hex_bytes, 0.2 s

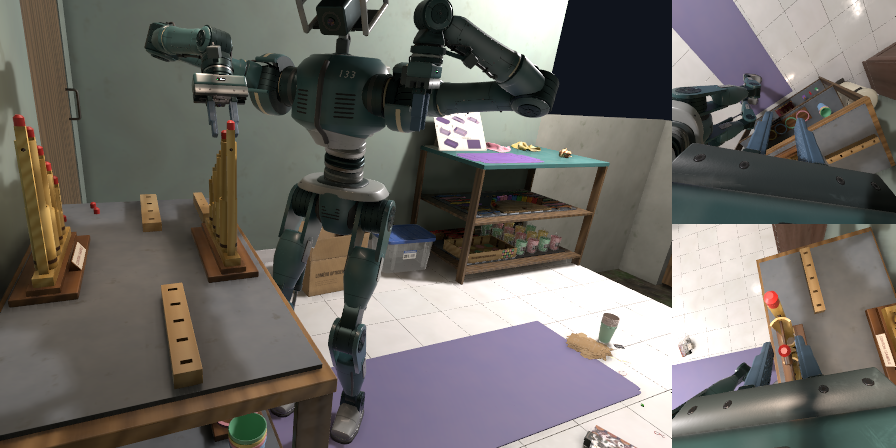R -227 137 935, 22 84 -49, -91 1 -41, 31. L 179 91 926, 0 100 1, -40 0 -92, 31. Base. Camera 456, 3 33 94, 100 -8 0

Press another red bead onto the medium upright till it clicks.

8268047B9800800800B7D800800800800800800B6E800800800
